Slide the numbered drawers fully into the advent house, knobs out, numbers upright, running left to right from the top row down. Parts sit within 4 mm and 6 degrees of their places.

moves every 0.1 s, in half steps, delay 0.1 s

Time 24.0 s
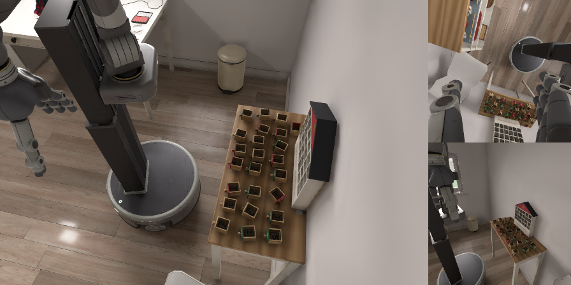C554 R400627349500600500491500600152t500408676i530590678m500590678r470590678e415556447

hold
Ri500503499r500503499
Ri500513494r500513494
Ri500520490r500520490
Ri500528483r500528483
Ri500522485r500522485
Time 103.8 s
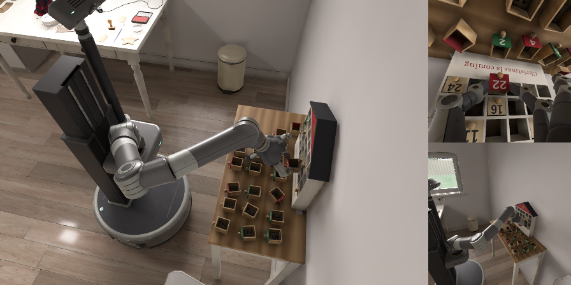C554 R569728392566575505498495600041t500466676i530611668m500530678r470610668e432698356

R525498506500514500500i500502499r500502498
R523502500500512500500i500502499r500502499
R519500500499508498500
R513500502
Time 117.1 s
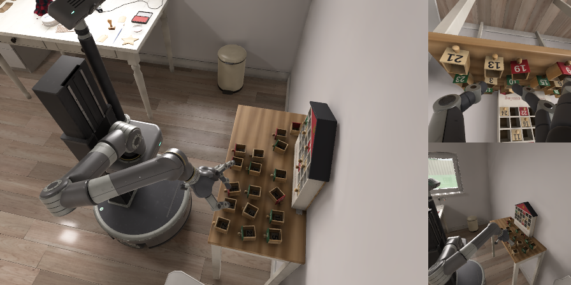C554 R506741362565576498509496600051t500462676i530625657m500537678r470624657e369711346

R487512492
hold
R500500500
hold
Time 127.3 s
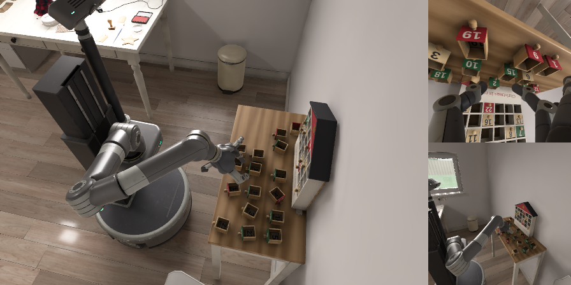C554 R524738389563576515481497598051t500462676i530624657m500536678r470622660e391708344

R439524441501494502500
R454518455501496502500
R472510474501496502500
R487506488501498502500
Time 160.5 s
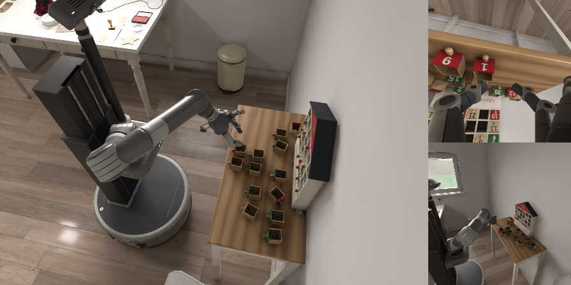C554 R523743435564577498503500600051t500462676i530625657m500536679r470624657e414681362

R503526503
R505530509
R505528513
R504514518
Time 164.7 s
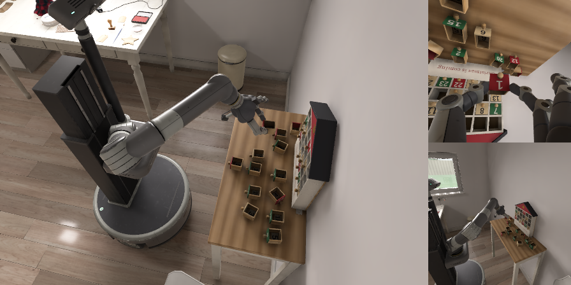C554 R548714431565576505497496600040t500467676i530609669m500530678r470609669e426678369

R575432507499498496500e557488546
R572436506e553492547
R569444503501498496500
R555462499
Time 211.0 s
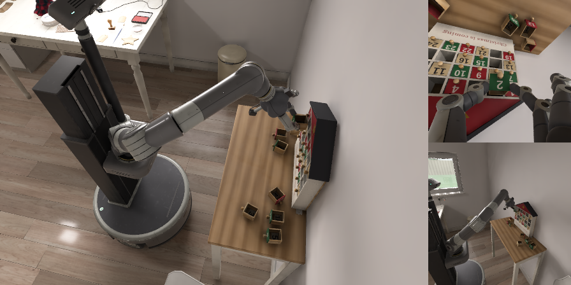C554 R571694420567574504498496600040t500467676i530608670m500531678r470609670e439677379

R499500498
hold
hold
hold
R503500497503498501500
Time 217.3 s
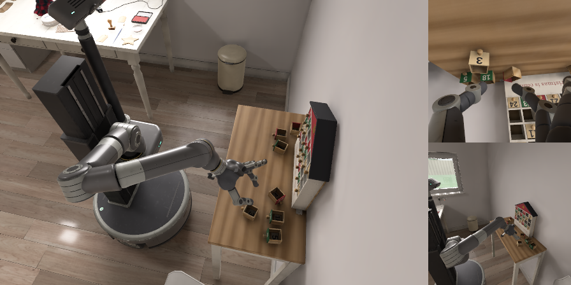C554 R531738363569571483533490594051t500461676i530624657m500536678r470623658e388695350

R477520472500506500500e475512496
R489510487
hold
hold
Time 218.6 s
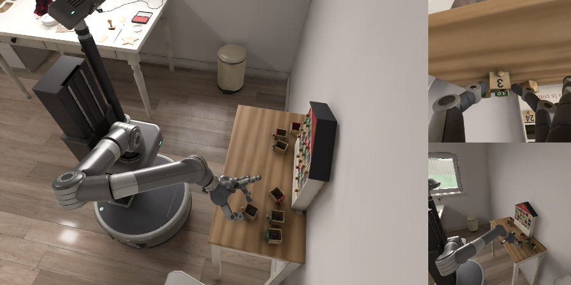C554 R526751356568570480537490592048t500463676i530624657m500534678r470623658e382701348

R500502500t500504500m500495500
Rt500504500m500495500
Rt500500501m500499500
Rt500502500i500497503m500495499r500499501
Rt500502499i500493506r500496503
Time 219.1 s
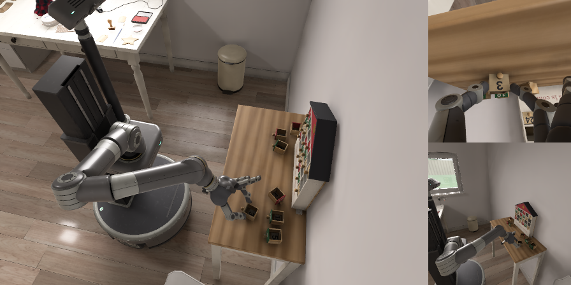C554 R526751356568570480537490592042t500465676i530624657m500531678r470623658e382701348

Rt500504499m500494499r500495504
R500498500t500504499i500494505r500495504
R500484500i500494504r500493505
R501466502i500495504r500493505
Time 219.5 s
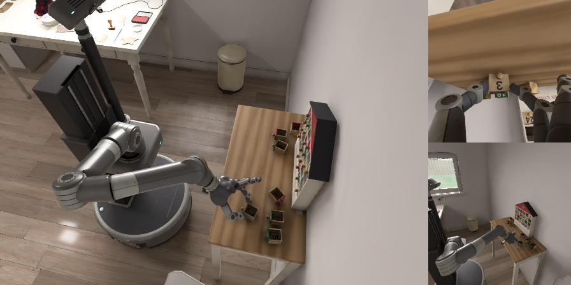C554 R526751356568570480537490592041t500466676i530617663m500530678r470618663e382701348

R502448506i500496503r500494504e503486508
R508436512500498500500i500496503r500495504
R523436528500492500500i500499501r500496503
R537442549500488500500
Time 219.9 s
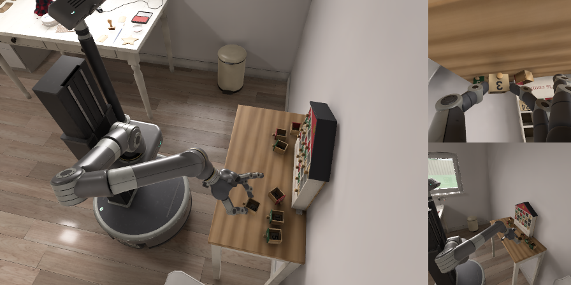C554 R527739358569570481536490593041t500466676i530612668m500530678r470611668e383697350

R547446560500486500500r500500499
R551442565499484498500i500503498r500500499e555484506
R551440567499484498500r500499500e555488506
R549440565499484498500
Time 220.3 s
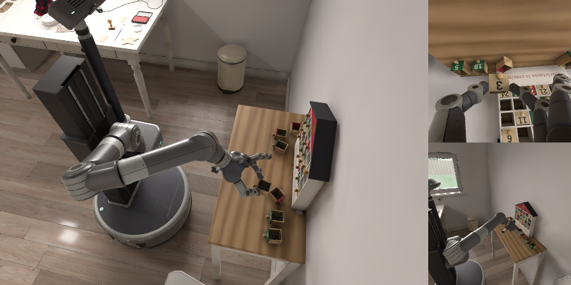C554 R538726372571570489525490596041t500466676i530613667m500530678r470609669e394692351

R549440565499484498500
R551440565501482497500
R551440565501482497500
R551440565499484498500e563488522
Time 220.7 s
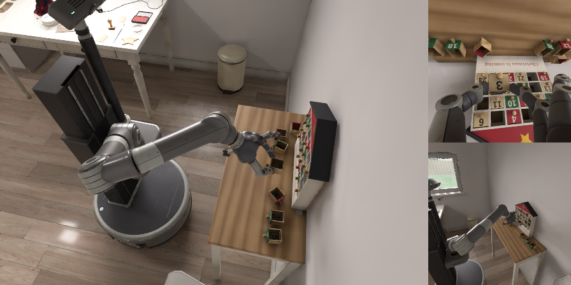C554 R549713386572569498512490599041t500466676i530614666m500530678r470608669e407688355

R551440567499484496500e566488525
R551442565501484497500e563486528
R546448558501486497500e560488530
R543456548499488498500e553492530
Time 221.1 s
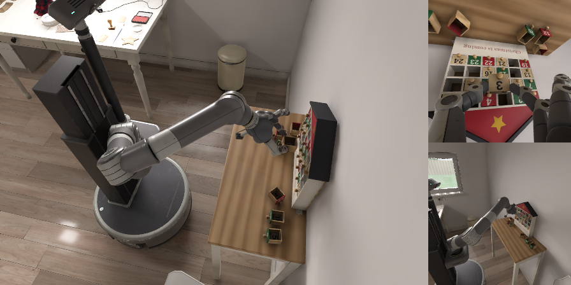C554 R560699401572569507500489599041t500466676i530614666m500530678r470608669e422684361

R538472529499492498500
R531486510499496498500
R519496500
hold
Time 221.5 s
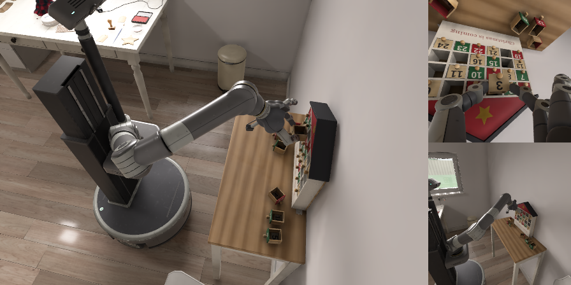C554 R568694407572569511495490599041t500466676i530614666m500530678r470608669e432683367

R500498500
hold
hold
R501500497501500497500r500501500
R507500495i500502498m500496499r500502499
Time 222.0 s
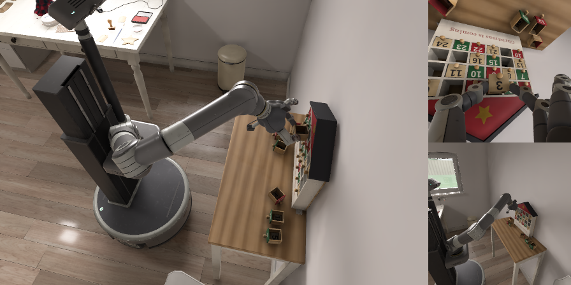C554 R568694407572568511495490599041t500466676i530614666m500530678r470608669e432683367

R512500492t500503500i500503498r500503499
R516500490500502500500r500503498
R520502495500508500500
R525500504500514500500t500503499i500504497r500502498
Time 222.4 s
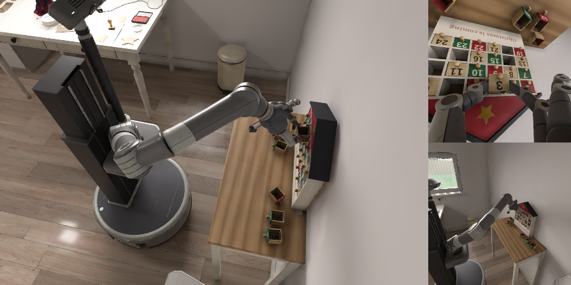C554 R571694405573567511495490599041t500466676i530614666m500530678r470611668e434684367

R524500506500516500500m500496499
R518500502500514500500
R512500498
R511500500499502498500
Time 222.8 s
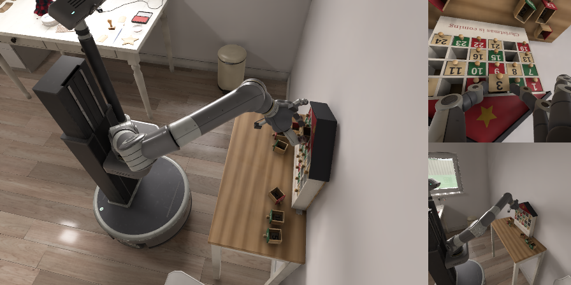C554 R576694405574568503506489599041t500466676i530617663m500530678r470613666e437681372

hold
hold
R500500500500500500500
hold
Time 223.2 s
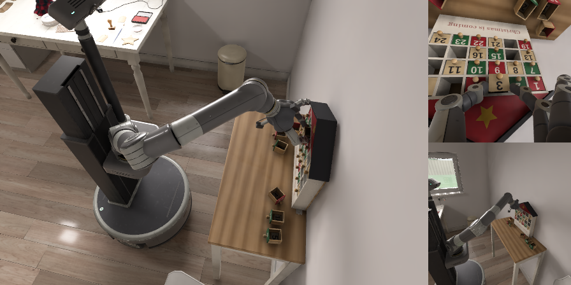C554 R577694405574567502507489599041t500466676i530618663m500530678r470613666e438681373

Rt500502500i500501499m500497500r500501500
Rt500501500i500501500m500499500
Rt500499500m500501500r500499500
Rt500498500m500502500
Rt500496500m500503500
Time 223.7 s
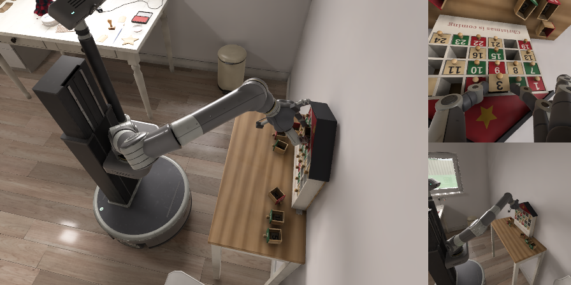C554 R577694405574567502507489599042t500466676i530617663m500531679r470614666e438681373

Rt500496500m500503500
Rt500496500i500499501r500501500
Rt500496500
Ri500500501
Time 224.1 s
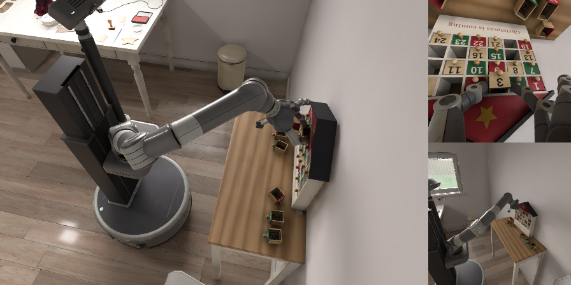C554 R577694405574567502507489599048t500463676i530618663m500534679r470613666e438681373

Rt500497500
R499500498
R489500500496496506500
R477500502493494511500
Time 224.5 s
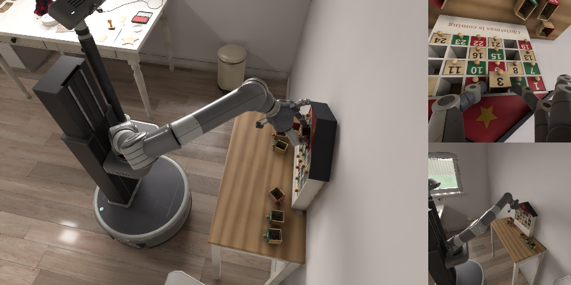C554 R577694405574567502507489599051t500460676i530617663m500535679r470613666e438681373

R463502509490490514500t500502500i500504497m500501499r500505496e492488507
R458502513487488517500i500505496r500507494e491484512
R473502527490492512500i500506495r500509493e501482521
R494500543494496506500i500504496m500501500r500507495e511486524
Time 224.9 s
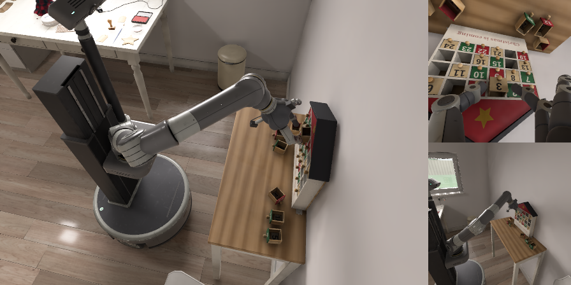C554 R570695406567575502500498600051t500461676i530620661m500535678r470617663e436678375

R508500540i500503497r500505496
R516496528
R529496511r500501499
R539498497r500503497
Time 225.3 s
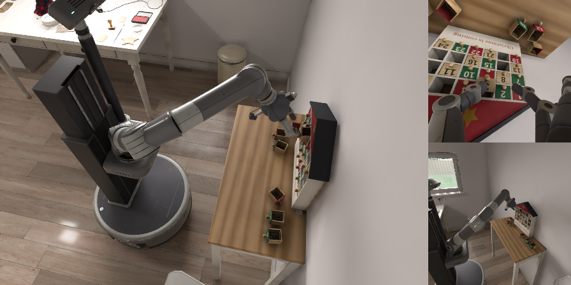C554 R570695414565576501499500600051t500461676i530624658m500536678r470623659e439676380

R537500491r500503497
R530502494
R518502496
hold
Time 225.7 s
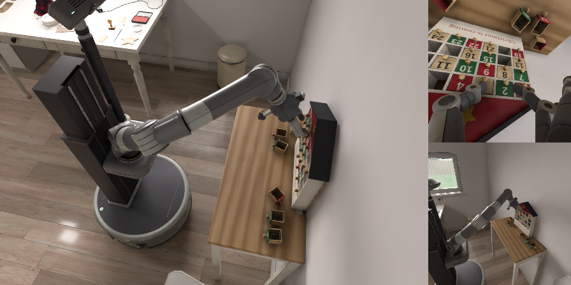C554 R578695413564577501499500600051t500461676i530624657m500536678r470622659e446677384

R504500499
hold
R502500499
R489500500
R476502498t500499501e478500480
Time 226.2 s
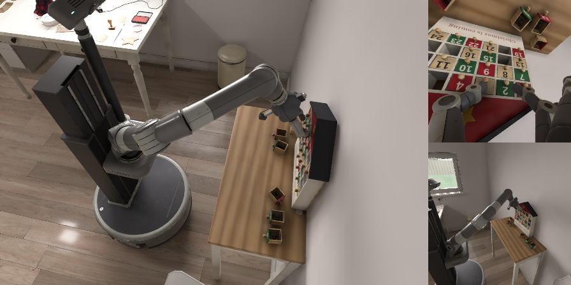C554 R578695413564577500499500600050t500462675i530624657m500536678r470622659e447677384

R468512482
R469524460
R469536437503500501500
R470544422503498501500e458528441
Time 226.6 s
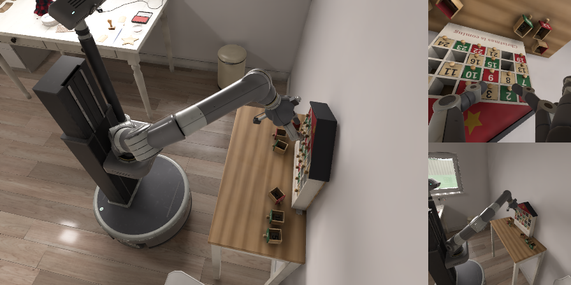C554 R572698409565576500499500600051t500461676i530624657m500536678r470622659e440678378

R471550413e459534438
R471550415e457534445
R470548417503500501500t500501499e457532452
R470548415e458534454
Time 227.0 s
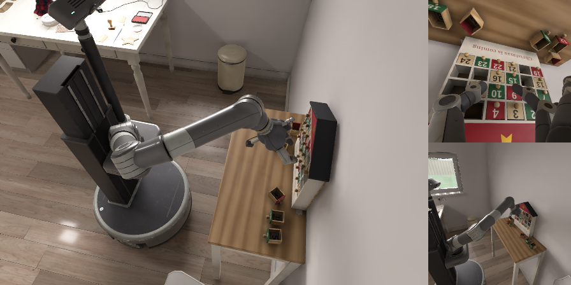C554 R566708391565576502498499600052t500461676i530624657m500536678r470622659e430684365

R470548415503498501500
R470548415
R469550413
R470548417e463540467
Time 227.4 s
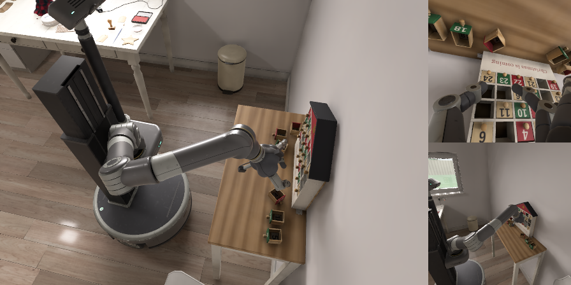C554 R559719372564577504497498600050t500462676i530624657m500536678r470622659e420692355

R470548417502500499500e467544467
R471548415e464542470
R470548415e470538475
R470548417501498502500e473538478
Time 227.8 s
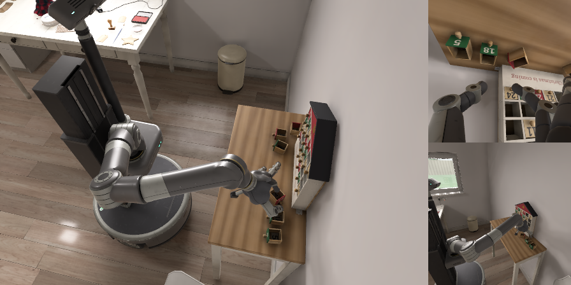C554 R552730353565576504497497600050t500462675i530624657m500536678r470622659e412701348

R470548417e476538481
R474544422
R479534442502500499500
R486520462
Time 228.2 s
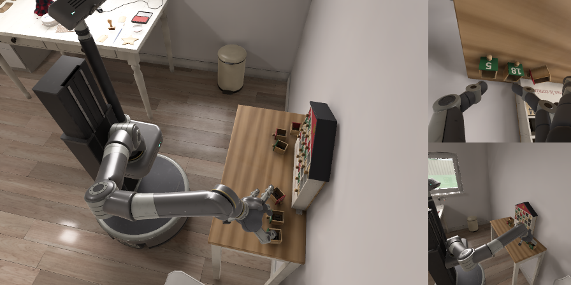C554 R546740334564577506496496600050t500462675i530624657m500536678r470622659e406710344

R494510483
hold
hold
hold
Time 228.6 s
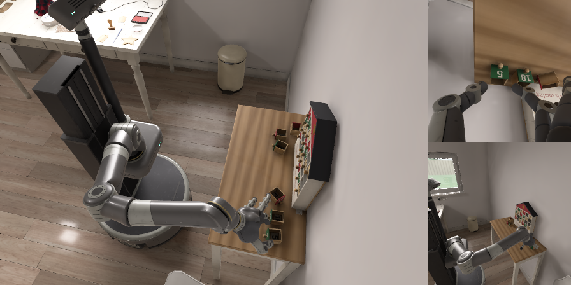C554 R544743329564576506496495600050t500462675i530624657m500536678r470622659e405712342

R504512499
R509526501
R507534502
R503530501t500503500m500496500r500502498
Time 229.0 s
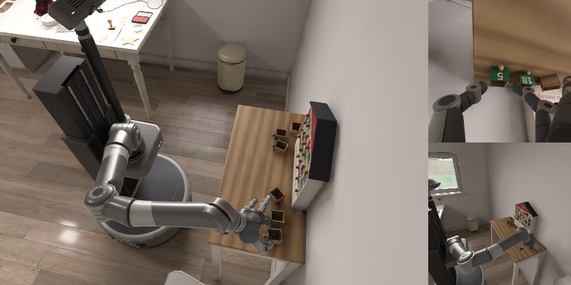C554 R545746329564576506496495600050t500462675i530624657m500536678r470622659e405713342

R500518500t500504500m500495500
R500508500e501510496
Rt500504500m500495500r500503497
R500502500t500504500m500495500
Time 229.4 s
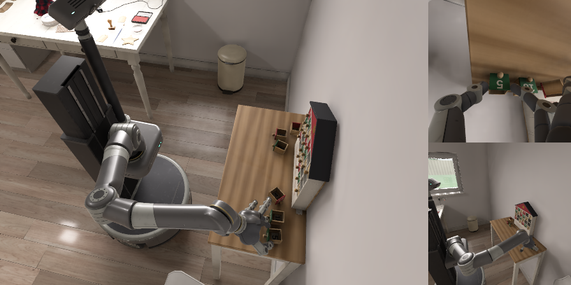C554 R545751329564576506496496600044t500465675i530624657m500532678r470621660e405716341

Rt500501500m500499500
Rt500502500i500496504m500495499r500501499
R500500500i500493506r500499501
Rt500503499i500493506m500494498r500497502
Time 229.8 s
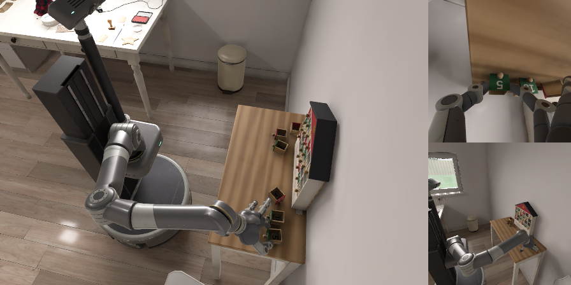C554 R545751329564576506496496600041t500466676i530623658m500531678r470620661e405716341

R500496500t500504499i500494504r500497502
R500482500i500494504m500495499
R501464502i500494504r500495504
R501444508i500493505r500494504
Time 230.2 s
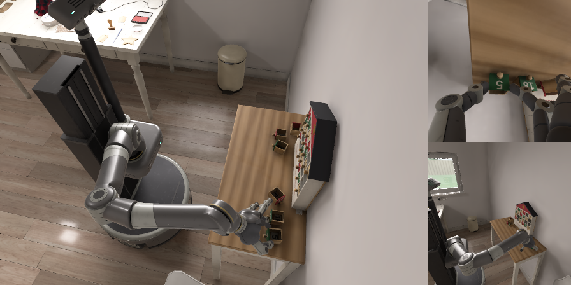C554 R545748329564576506496495600041t500466676i530614665m500530678r470616664e405715341

R504432516e514464514
R512430538e516466515
R518434562r500497502e517464517
R521434575499500498500
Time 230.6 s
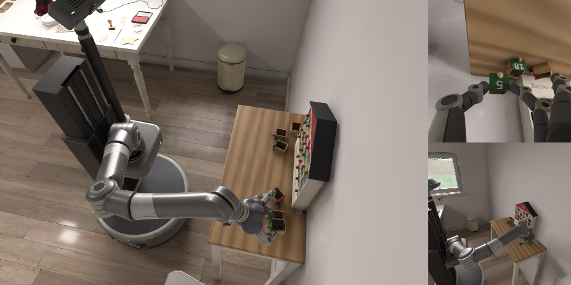C554 R547734336564576506496495600041t500466676i530608669m500530678r470610668e408708344

R519432578
R521432577499500498500
R522432579501500497500e527460527
R522430579e529464528
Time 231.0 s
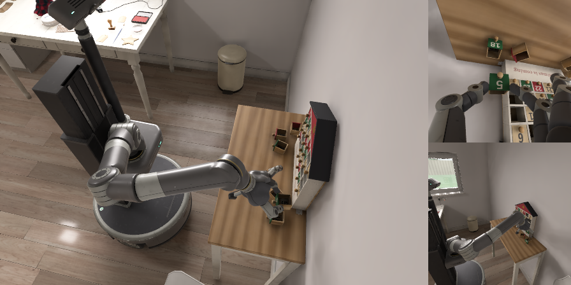C554 R552719353565576506496496600041t500466676i530608669m500530678r470608670e412698350

R521430577499500498500e529460532
R522432579499502498500e527458535
R521432577e528462537
R521438569501500497500
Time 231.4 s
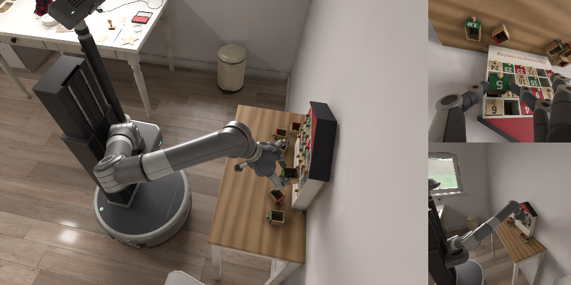C554 R557703371566575505497496600041t500466676i530608669m500530678r470608670e418689357

R520448556
R522468532499500498500
R526486512
R517496500
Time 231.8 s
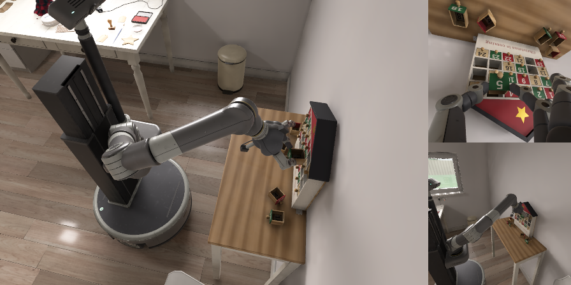C554 R562694381567574505497496600041t500466676i530608669m500530678r470608670e425682364

hold
hold
R504500499
R508500497501500502500t500503500i500501499r500501499
